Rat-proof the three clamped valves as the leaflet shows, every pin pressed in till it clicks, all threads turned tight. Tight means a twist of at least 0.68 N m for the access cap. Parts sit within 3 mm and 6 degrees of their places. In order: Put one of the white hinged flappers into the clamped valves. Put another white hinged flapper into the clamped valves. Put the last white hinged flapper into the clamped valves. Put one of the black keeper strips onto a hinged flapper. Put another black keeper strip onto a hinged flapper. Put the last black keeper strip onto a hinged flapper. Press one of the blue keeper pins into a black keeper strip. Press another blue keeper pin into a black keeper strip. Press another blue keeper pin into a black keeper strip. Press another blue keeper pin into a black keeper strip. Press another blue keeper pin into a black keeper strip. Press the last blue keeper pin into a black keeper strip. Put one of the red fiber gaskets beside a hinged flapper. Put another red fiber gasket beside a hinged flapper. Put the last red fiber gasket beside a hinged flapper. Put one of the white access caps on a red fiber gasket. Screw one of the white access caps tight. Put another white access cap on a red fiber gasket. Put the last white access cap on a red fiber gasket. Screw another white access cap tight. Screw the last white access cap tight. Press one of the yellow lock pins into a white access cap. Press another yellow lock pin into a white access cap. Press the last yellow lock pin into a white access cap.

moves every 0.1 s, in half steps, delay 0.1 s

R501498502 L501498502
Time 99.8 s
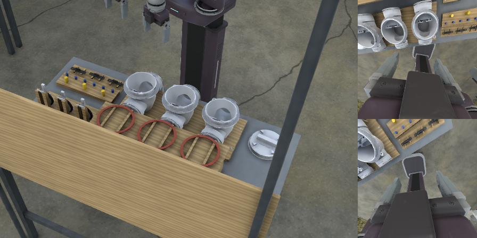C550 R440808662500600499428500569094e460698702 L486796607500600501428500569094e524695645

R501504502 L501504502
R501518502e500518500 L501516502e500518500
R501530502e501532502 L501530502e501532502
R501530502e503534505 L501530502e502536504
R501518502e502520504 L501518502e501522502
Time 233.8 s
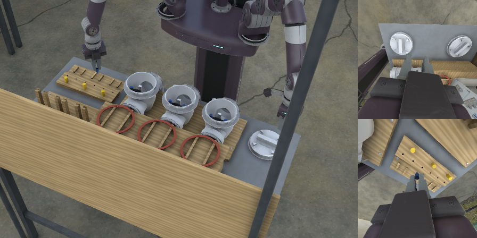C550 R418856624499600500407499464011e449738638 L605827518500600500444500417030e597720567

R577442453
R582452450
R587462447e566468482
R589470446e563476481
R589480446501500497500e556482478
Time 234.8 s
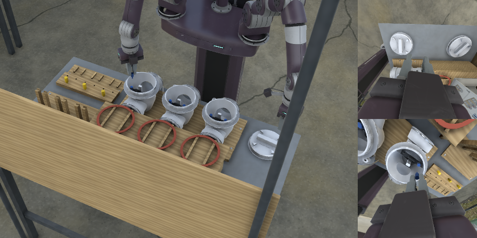C550 R461839597499600501407499464011e480722627 L605827518500600500444500417030e596721567

R546534472
R528544485
R511540496
R503530501
R499516503
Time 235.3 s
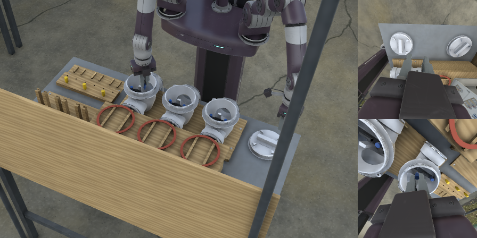C550 R472849589500600500407500464011e483730618 L605827518500600500444500417030e597720567

hold
hold
R501512502
R500522500
R498524501
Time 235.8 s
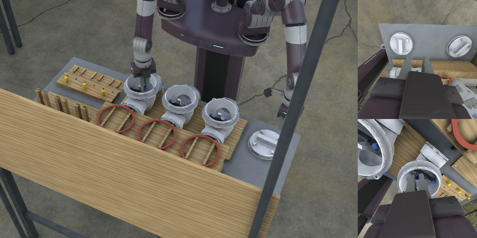C550 R472852590500600500407500464011e483732616 L605827518500600500444500417030e597720567

R499518503
R500518504
R502518504
R502522504
R502520504
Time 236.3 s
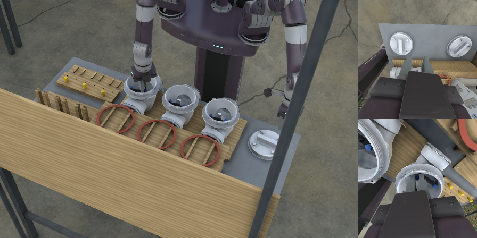C550 R472856589500600500407500464011e482735614 L605827518500600500444500417030e597720567

R500518504
hold
hold
R500504504
R500498504
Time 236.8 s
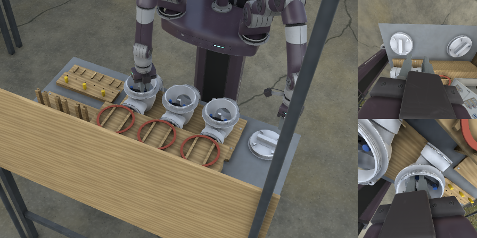C550 R472858589500600499407500464011e481736614 L605827518500600500444500417030e597720567

R500496504
hold
hold
hold
R501498502500500500510
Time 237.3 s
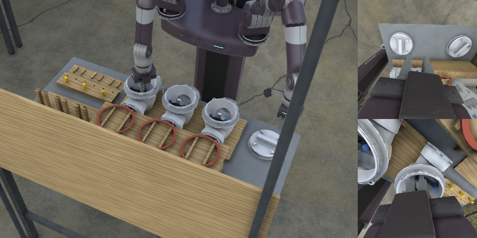C550 R472858589500600500407500464011e482736614 L605827518500600500444500417030e597720567

R501500502500500500506
hold
hold
hold
hold
R499498503
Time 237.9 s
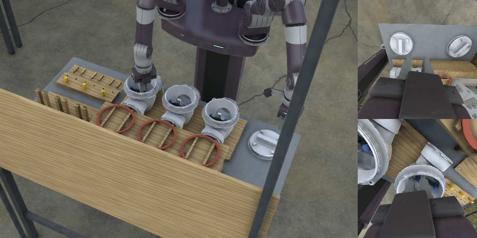C550 R472858589500600500407500464017e482736614 L605827518500600500444500417030e597720567

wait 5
R497500504
hold
hold
hold
R499480503 L478498505500498500500
R498460501500496500513 L453500510500496500500
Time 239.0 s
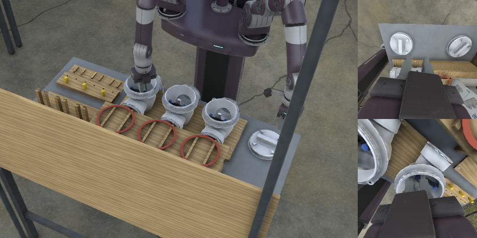C550 R472858590500600500407500464017e482735614 L605827518500600500444500417030e596720567

R494448494500484500500 L423506513500494500500
R489446488500472500500 L403514515500494500500
R480450477500464500500 L391520517500492500500
R474460469502462499500 L386522517498492501500
R467470461502464499500 L386524517498492501500
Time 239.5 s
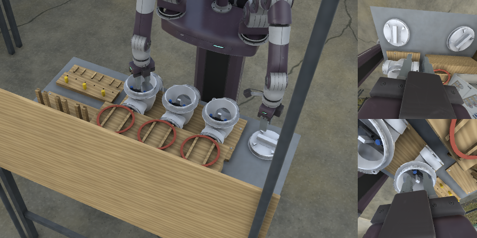C550 R470846587499600499414499448030e483728619 L585830521501600501449501414030e586720566

R464480456500464500500 L386526517499492503500
R463488454500464500500 L386528517501492502500
R463494454500464500500 L389528518499492503500
R462500452499464498500 L392528516499492503500
R463504454497464499500 L401530516499492503500
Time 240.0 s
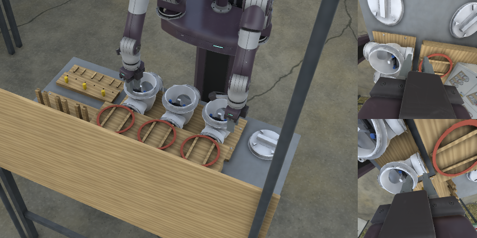C550 R460841574500600501438501421030e478731613 L554838525501600500456500410030e565725565

R468514458498466501500 L418530513499494503500
R473522464498470501500 L440532511499496503500
R485526481498482501500 L467532507
R494524494 L486528503501498502500
R501514502 L498516501
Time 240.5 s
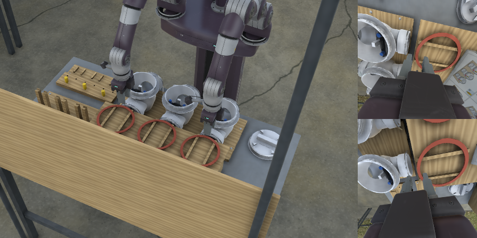C550 R453846565500600500459501409030e474738607 L537846528501600500459500409030e556732564

hold
R503498501
hold
R500502500500500500496 L499500503498500501496
R497512499 L499514503
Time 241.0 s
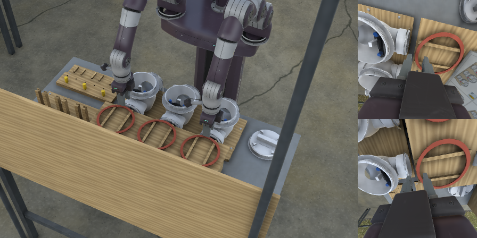C550 R453847565500600500459500409030e474739607 L537848528500600500460500408030e556733563

R497522499 L497526504
R497528499 L497530504
R498526501 L499530503
R499522503 L501526502
R502518504 L502522504
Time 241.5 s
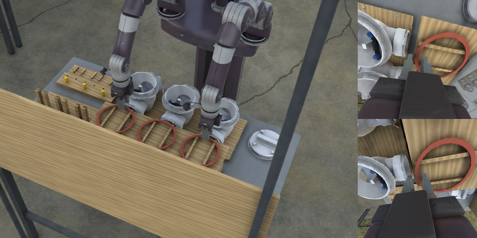C550 R452854564500600500459500409026e472744605 L537855528500600500460500408026e554739560

R501510502
hold
R501498502
R501498502500500500474 L501500502500500500474
hold
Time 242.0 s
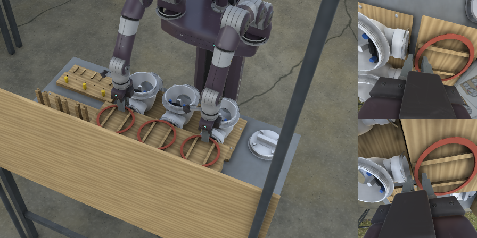C550 R452856564500600500459500409026e472745604 L537857528500600500460500408026e554740560

L501498502
hold
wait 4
R504498503
hold
hold
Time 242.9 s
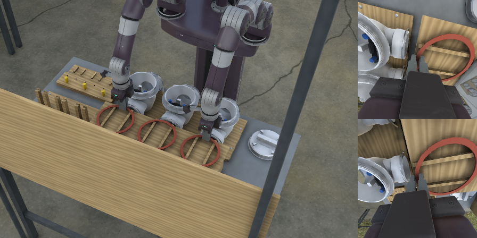C550 R452856564500600500459500409010e472745604 L537857528500600500460500408010e554740560

hold
R502482504 L502482504
R506464511 L505462509
R516454532 L512444525500502500500
R526454556500502500500 L522440547500504500500
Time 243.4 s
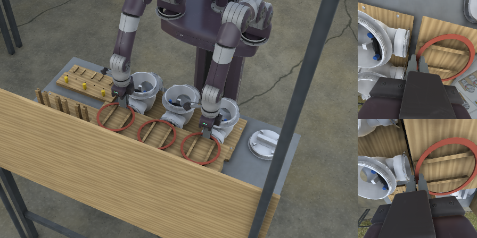C550 R454850567500600500459500409010e474739607 L538851530500600500459500409010e555734563

R538466577 L535454572500504500500
R543480590 L542474589500504500500
R545494594502502499500 L547492597502504499500
R545500594 L547500597502504499500
R546504596502502499500 L547506597502504499500
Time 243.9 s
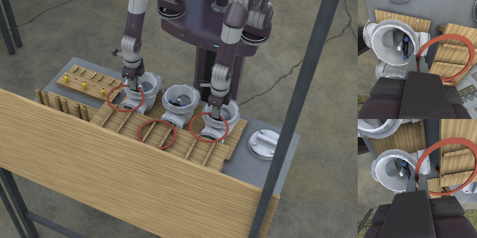C550 R464846589500600499457499410010e479728619 L548845551499600499456499410010e560722573

R545506594502502499500 L546510596502504499500
R542508589502504499500 L543514590502504499500
R537510580e516494532 L538516582502504499500e499502503
R531510565 L533516568
R525510553 L526514556500502500500
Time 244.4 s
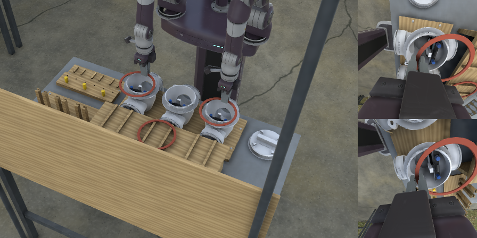C550 R474849610500600500455500410010e484725628 L559848573500600500453500412010e560721576

R519510538 L519514538500502500500
R512510525 L511514524
R507506512 L507508512
R502502504
hold
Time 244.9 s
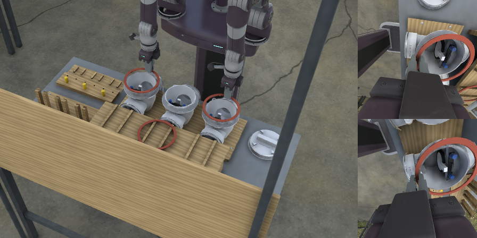C550 R477851615500600500455500410010e484726629 L561851579500600500452500412010e559724574

hold
R500506500503502501500 L500508500502500499500
R499512498506502499500 L502516499504500498500
R498514496509500495500 L502516499507500496500
R498508496511500494500 L502510499509500495500
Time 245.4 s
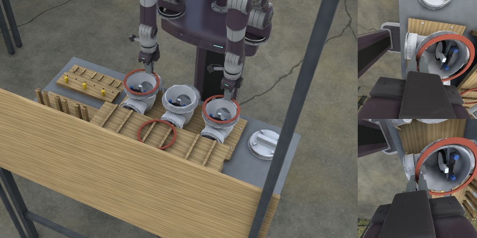C550 R477853615501600503455503411010e483727627 L562853578501600502452502412010e559726573

R500506500512500493500 L500506500511500494500
R501506502511500494500 L501504502512500493500
R501506502507500496500 L501502502
hold
hold
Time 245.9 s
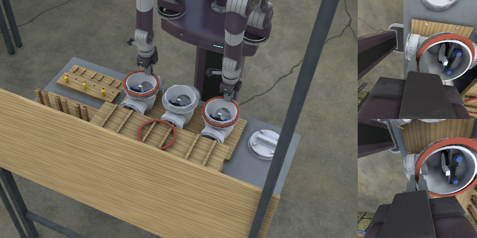C550 R476854614506599512455513411010e481730623 L562854578506599510453511413010e558728571

R501504502500500500510 L501504502500500500510
L499504503500500500500
hold
hold
hold
